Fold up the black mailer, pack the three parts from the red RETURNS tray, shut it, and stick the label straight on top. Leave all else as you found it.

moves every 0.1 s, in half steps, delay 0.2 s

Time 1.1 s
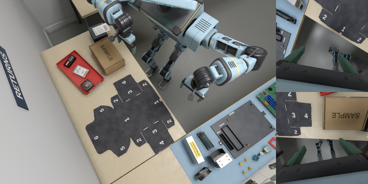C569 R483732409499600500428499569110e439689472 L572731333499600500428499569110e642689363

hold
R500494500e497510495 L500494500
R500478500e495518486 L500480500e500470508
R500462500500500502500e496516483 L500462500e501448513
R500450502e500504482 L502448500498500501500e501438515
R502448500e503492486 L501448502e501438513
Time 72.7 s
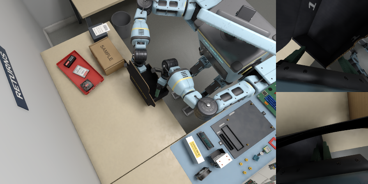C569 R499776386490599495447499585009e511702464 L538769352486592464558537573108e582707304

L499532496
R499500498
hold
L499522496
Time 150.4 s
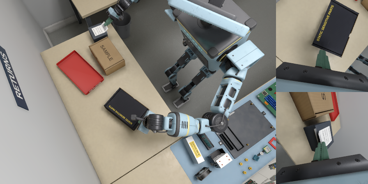C569 R440762478428559463448419473000e536716549 L502749298468593520547497588000e595718290

R520428509
R520402493500496500500
R501408453500492500500
R475430418500492500500
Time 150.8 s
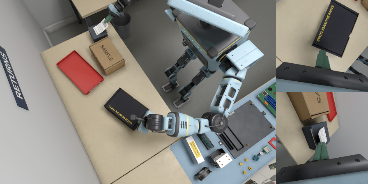C569 R442752479428559463448419473000e539715550 L502749298468593520547497588000e595718290

R461448398500492500500
R464466388500490500500
R475482383500490500500
R480494380500492500500
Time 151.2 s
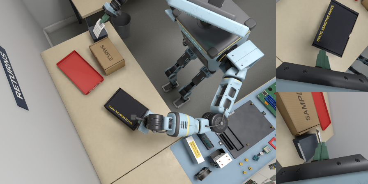C569 R437738460431559458450419470000e527709545 L502749298468593520547497588000e595718290

R483498378500492500500e413462425
R487498377500490500500e421460419
R491498378500490502500e427466414
R501500379500490502500e438472408
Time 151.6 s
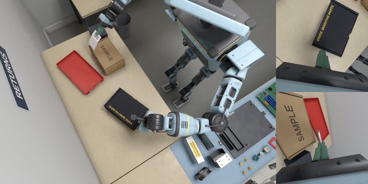C569 R433736434434559453452419466000e507701531 L502749298468593520547497588000e595718290

R513500380502492500500
R522496378502492500500
R526498379500492500500
R529500382500492500500e466488405
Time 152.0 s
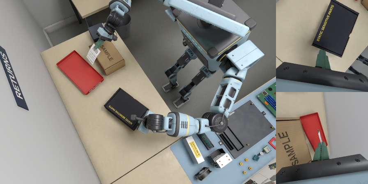C569 R435737407437559449454419462000e493694511 L502749298468593520547497588000e595718290

R539498384500490502500e472486404
R549500386500490502500e480488406
R556500390500492500500
R557500393500492500500
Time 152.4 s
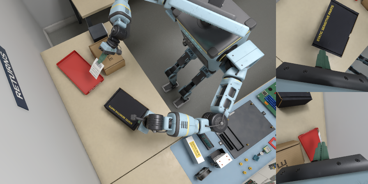C569 R443737381441559445457419460000e486691490 L502749298468593520547497588000e595718290

R561502394500492500500
R567508397500492500500e503500404
R573518405500492500500e508504409
R580526411500492502500e512514408
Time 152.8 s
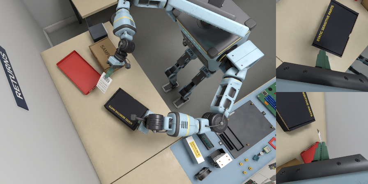C569 R457737357444559441459419457000e484691469 L502749298468593520547497588000e595718290

R583534413500492500500e518516410
R585534416500492500500
R585530416500492502500
R565530436500494500500
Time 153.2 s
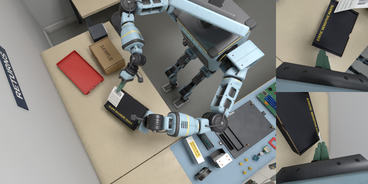C569 R475743338448559438462419455000e487693449 L502749298468593520547497588000e595718290

R530510470
hold
hold
hold
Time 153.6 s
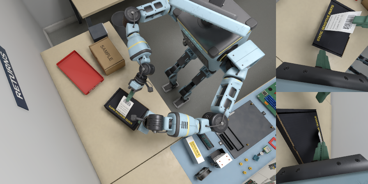C569 R487747327450559437464419454000e492697435 L502749298468593520547497588000e595717290

hold
R505520505
R511540515 L495502505
R512548517e494522507 L464514528
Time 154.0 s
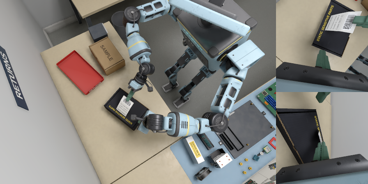C569 R486747327450559436464419454000e491697435 L502749298468593520547497588000e595717291

R512546517e498518501 L433524553500502500500
R509548513 L417530568
R506544510 L416530566498502501500
R505532505 L423546561
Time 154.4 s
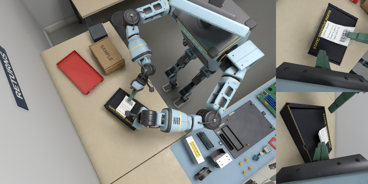C569 R489757330450559436464419454000e491702436 L495752304468593521547496588000e588719294

L434550552
R502506500502500500500 L461546532500500500500
L487534509
L500518498
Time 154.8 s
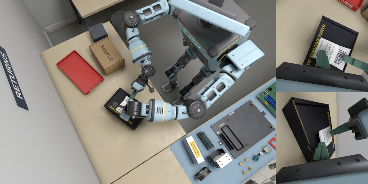C569 R490762332450558436464419455000e490706436 L477762318469593521548497588000e572720308

R502504500
hold
R502504500
R502504500502498499514
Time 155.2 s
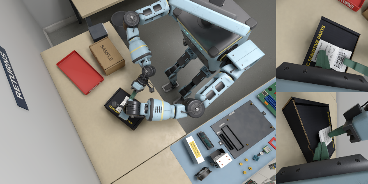C569 R490762332450558436464418455000e491706436 L476763319468592521548497588000e571721310

hold
hold
hold
hold
L500516498
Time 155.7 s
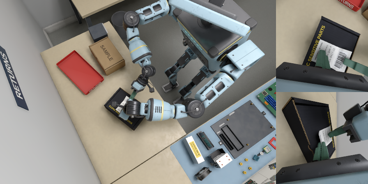C569 R490763332450558436464419455007e490706436 L476763319468592521548497588000e571721310

R502500500502500500500
hold
R500500500502500499500
R509492513510500492500
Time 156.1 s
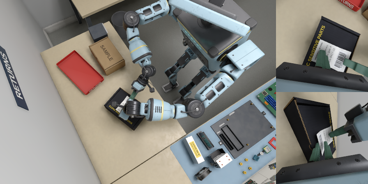C569 R490763332450558436464419454014e490706436 L476763319468592521548497588000e571721310

R515482531518500484500 L500514498
R499470547531500475500e489464528 L500498498
R473464557541500467500e487464536 L503484503
R449462557542500465500 L520484528
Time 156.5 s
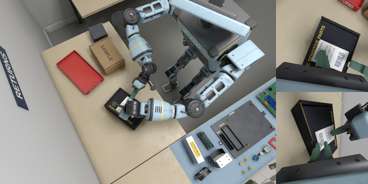C569 R492760337455568443458427446014e490702437 L476763319468592521548497588000e571721310

R436464552537500468500 L540496547e532512469
R427468546532500471500 L533510535
R422474542531498473500 L513518514
R422480542529498474500 L501522504
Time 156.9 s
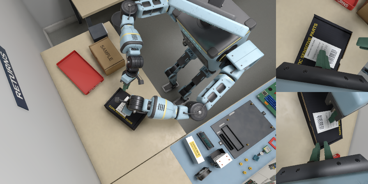C569 R480752348473590467444457429014e488695444 L482761325468593520548497588000e574722306

R427480538527500476500 L500518502
R453486525518500484500 L500502502
L501486502
L517482523
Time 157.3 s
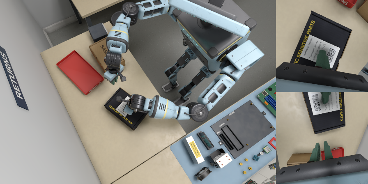C569 R464748357491599487439484423014e489694440 L482764326468593520548497588000e576724305

L538490546
L535510542
L514518518
L501520504
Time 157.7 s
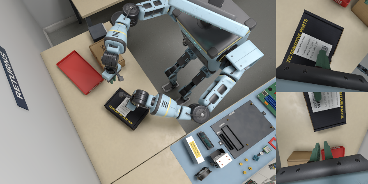C569 R463748357492599489439486422014e490694438 L487762332468593520548497588000e578724303

L501518502
L502514500
L502516500
hold
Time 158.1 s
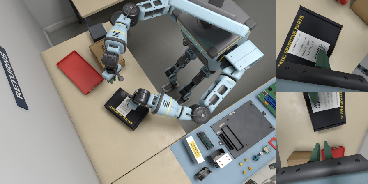C569 R463748357491599489439486422014e490694438 L488764333468592520548498588000e579727303

hold
hold
R498500500
hold
R497500497
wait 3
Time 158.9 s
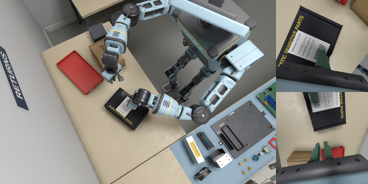C569 R462748357491599489439486422014e490694438 L488764333467592520548498588000e579727303

R500500500500500500526 L502492500501502496540
L505466497
L520436478500500500500e514466479
L544426455e537462460
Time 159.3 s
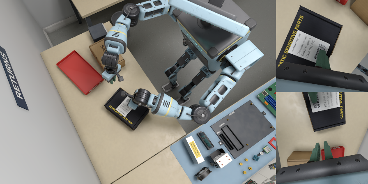C569 R462748357491599489439486422017e490694438 L488763333469593521548497588002e579726303

L567442430
L583468415
L591480409
L585482416
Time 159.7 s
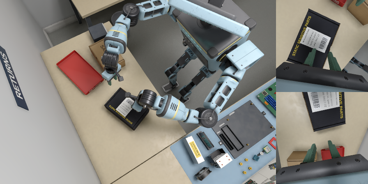C569 R462748357491599489439486422040e490694438 L497750325468593520548497588040e587720295

L552488449
L516496483
hold
hold
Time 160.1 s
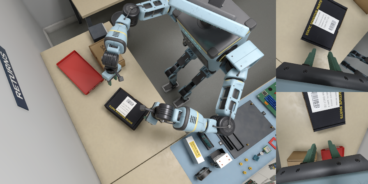C569 R462748357491599489439486422040e490694438 L513746308468593520548498588040e604720287

hold
hold
hold
R502500500 L502500500
